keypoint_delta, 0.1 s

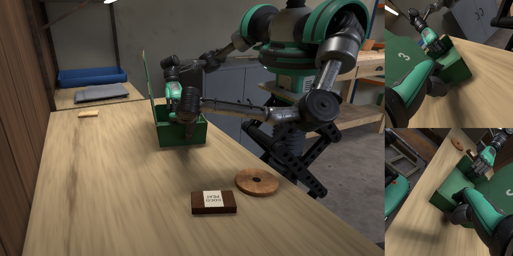R -56 373 990, -1 100 5, 26 5 -97, 4, tips 15 41 123, 20 60 124, 4 59 123, -12 58 121, -28 61 109. L -20 365 751, -4 98 21, 17 21 -96, 5, tips 15 -45 121, 20 -64 124, 4 -66 123, -12 -67 121, -27 -71 109. Base. Camera 1241, 0 40 92, 100 1 0

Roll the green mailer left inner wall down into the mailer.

R500501499501501496499500505t500519492i500487495m500494497r500498499l500500500 L500505493498496520499496510t502484492i500509497m500502500r500501500l500500500 B500500500
